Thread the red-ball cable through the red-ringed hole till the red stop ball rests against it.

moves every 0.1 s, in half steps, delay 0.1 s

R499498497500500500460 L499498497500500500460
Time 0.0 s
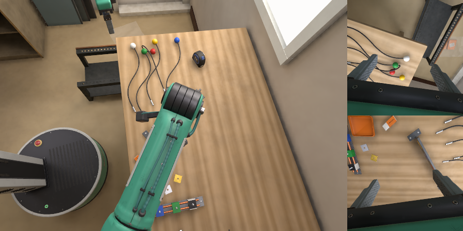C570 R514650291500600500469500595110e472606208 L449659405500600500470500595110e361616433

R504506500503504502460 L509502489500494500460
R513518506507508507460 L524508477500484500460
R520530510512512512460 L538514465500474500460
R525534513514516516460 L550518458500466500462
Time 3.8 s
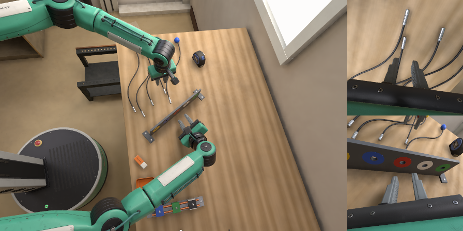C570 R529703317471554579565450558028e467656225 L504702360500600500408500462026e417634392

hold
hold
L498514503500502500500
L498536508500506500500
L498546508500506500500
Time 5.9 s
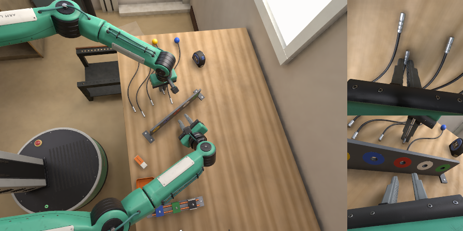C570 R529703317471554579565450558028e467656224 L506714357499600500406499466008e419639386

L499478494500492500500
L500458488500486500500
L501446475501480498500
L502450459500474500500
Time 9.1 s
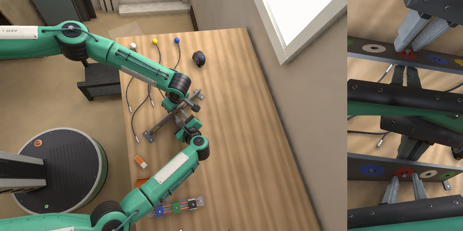C570 R525704323473555579566450557028e467657223 L519703328500600499425499434008e431635359

hold
hold
hold
hold
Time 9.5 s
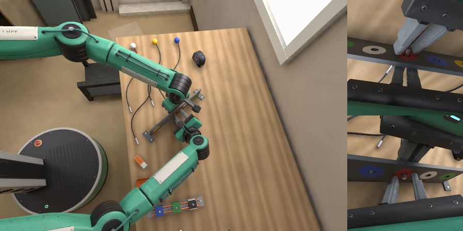C570 R525704323473555579566450557028e467657223 L519703327500600499425500434008e431635359

R496498500500502500472
hold
L496496500
hold
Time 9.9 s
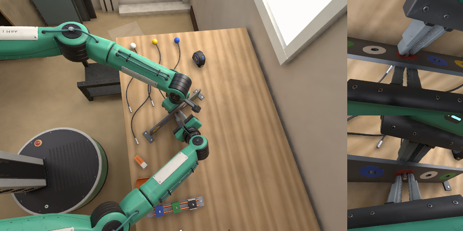C570 R525704323473555579566450556008e467657222 L519703327500600499425500434008e431635359

hold
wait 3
R500498500
hold
hold
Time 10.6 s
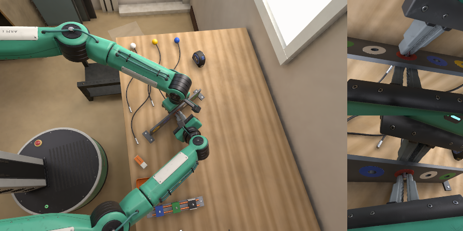C570 R525704323473554579566450557008e467657223 L519703327500600500425500433008e431635359

hold
L494496501500500500514
hold
hold
L496498500
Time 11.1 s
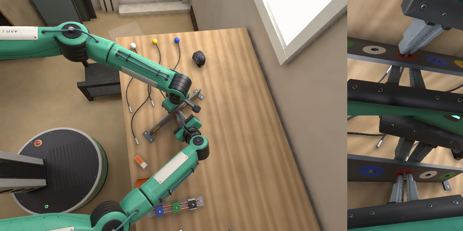C570 R525704323473555579566450556008e467657222 L519703327500600500425500434022e431635359

L491486506500502500500
L482460517500506500500
L471448529500514500500
L464458532500524500500
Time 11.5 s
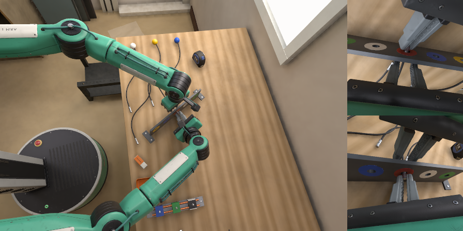C570 R525704323473555579566450556008e467657222 L517698330500600500423500436022e429632366

L463476534500530500500e485486552
L464490532499534502500
L464496532499536502500
L462500531499536502500
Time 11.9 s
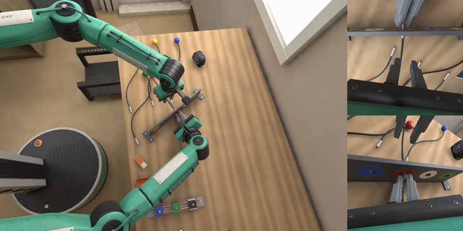C570 R525704323474555579566450556008e467657222 L509694337500600500411500455022e425630379

L461500532500534500500
L461502532500536500500
L461502532500536500500
L462502531502536501500
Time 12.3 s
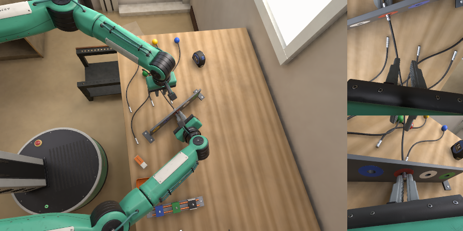C570 R525704323473555579566450556008e467657222 L502694344500600500402500481022e419631389

L462502531501536503500e477496533
L462502531499534502500
L466500528500530500500
L472502523500524500500
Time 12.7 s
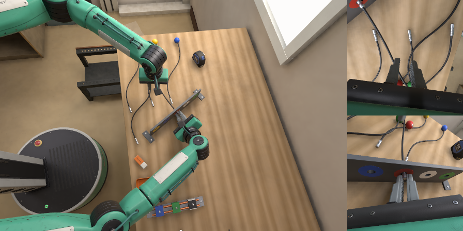C570 R525704323474555579566450556008e467657223 L494695350500600500400500506022e413630398

L483500513500516500500
hold
hold
hold
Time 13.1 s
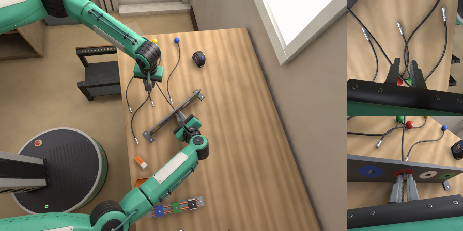C570 R525704323474555579566450556008e467657223 L491695353500600500401500516022e411630400

L497498501
hold
hold
L499498502
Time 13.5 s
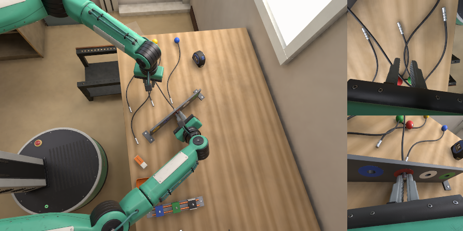C570 R525704323474555579566450556008e467657223 L491695353500600500401500516022e411630400

hold
hold
hold
L498518499500498500500
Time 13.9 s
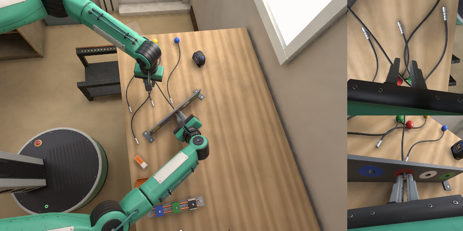C570 R525704323474555579566450556008e467657223 L491695353500600500401500516022e411630400

L497540501500496500500
L499554502500494500500
L500554504500492500500
L499546502e504518490
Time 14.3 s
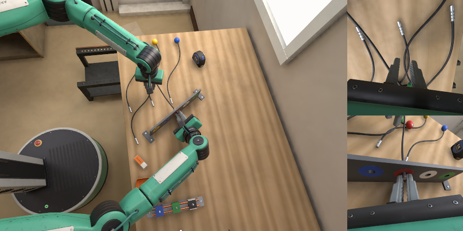C570 R525704323474555579566450556008e467657223 L491706354500600500401500512022e411636399

L498534499e506514490
L498522499
L498516499
hold
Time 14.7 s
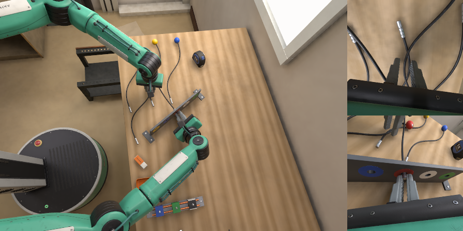C570 R525704323474555579566450556008e467657222 L491712354500600500401500511022e411638398

hold
L497498501500500500478
hold
hold
